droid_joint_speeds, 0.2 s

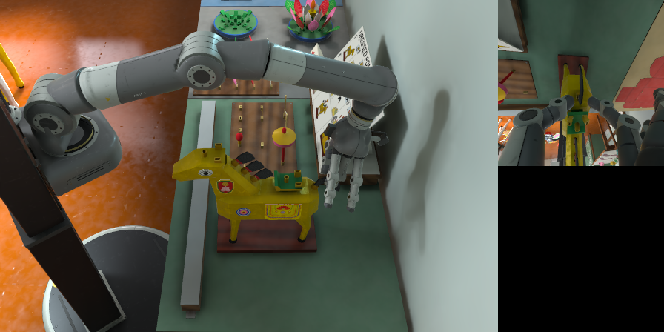R joints 36 64 0 42 -45 112 51, 580 -427 283, -34 5 -94, -51 -85 14, 23, tips 0 -24 175, 30 123 158, 0 22 178, -30 124 158. Torso joints 824. Base. Camera -23 -949 1266, 35 52 -78, 82 -57 -1

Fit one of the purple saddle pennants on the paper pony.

[-0.21, -0.50, 0.13, 0.67, 0.12, -0.52, 0.11, 0.85, 0.000, 0.000, 0.000, 0.000, 0.005, -0.003, 0.000, 0.000, 0.000, 0.000, 0.000, 0.000, -0.001, 0.000, 0.000, 0.00]
